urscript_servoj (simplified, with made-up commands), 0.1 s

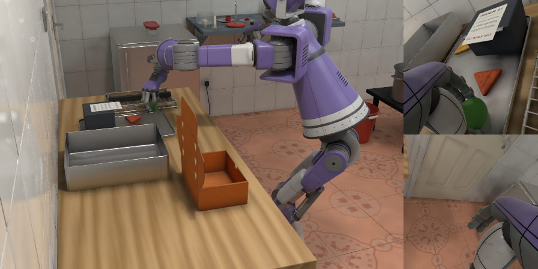R joints 26 146 -37 130 15 1 116, 384 -393 152, 0 0 -100, 100 0 0, 86, tips 15 -4 124, 24 94 126, 6 99 125, -10 40 66. L joints 115 31 -102 82 67 -107 139, 563 230 48, 0 0 -100, -2 -100 0, 39, tips 15 -18 125, 24 -72 126, 6 -71 125, -10 -40 64. Torso joints 430. Base. Camera -406 1716 752, 40 -81 -43, -89 -45 0
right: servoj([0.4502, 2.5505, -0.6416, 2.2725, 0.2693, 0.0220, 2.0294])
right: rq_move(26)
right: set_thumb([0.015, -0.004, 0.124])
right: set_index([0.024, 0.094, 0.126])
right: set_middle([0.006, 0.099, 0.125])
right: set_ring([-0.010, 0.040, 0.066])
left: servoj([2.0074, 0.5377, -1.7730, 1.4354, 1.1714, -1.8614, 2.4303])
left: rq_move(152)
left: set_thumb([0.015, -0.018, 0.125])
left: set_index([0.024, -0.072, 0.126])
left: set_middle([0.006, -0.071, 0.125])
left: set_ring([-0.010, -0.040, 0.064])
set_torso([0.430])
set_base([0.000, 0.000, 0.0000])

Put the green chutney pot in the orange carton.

right: servoj([0.4478, 2.5485, -0.6410, 2.2730, 0.2691, 0.0192, 2.0289])
right: rq_move(76)
right: set_thumb([0.015, 0.007, 0.124])
right: set_index([0.024, 0.083, 0.126])
right: set_middle([0.006, 0.087, 0.125])
left: servoj([2.1570, 0.5491, -1.8662, 1.4756, 1.2952, -1.8601, 2.4274])
left: rq_move(194)
left: set_thumb([0.016, -0.026, 0.124])
left: set_index([0.024, -0.067, 0.125])
left: set_middle([0.006, -0.068, 0.125])
left: set_ring([-0.010, -0.040, 0.061])
set_base([0.000, 0.000, -0.0001])
